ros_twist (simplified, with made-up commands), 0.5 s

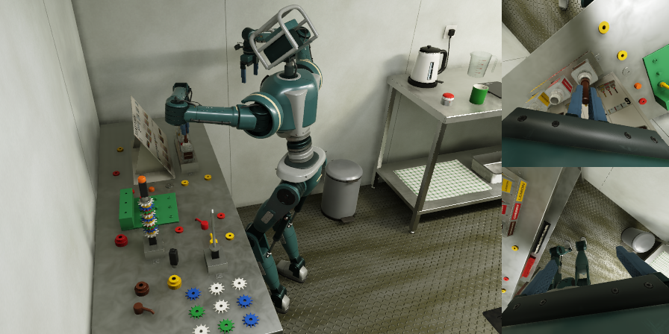R 345 -233 353, 0 0 -100, 0 -100 0, 110. L 462 173 202, 0 1 -100, 3 100 1, 12. Base. Camera -648 1525 1157, 41 -72 -56, -87 -49 0

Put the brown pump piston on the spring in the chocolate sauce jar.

right_twist: {linear: {x: 0.000, y: 0.000, z: 0.000}, angular: {x: 0.00, y: 0.00, z: 0.00}}
right_gripper: {position: 0.110}
left_twist: {linear: {x: 0.000, y: -0.001, z: -0.024}, angular: {x: 0.00, y: 0.00, z: 0.00}}
left_gripper: {position: 0.000}
cmd_vel: {linear: {x: 0.000, y: 0.000}, angular: {z: 0.000}}
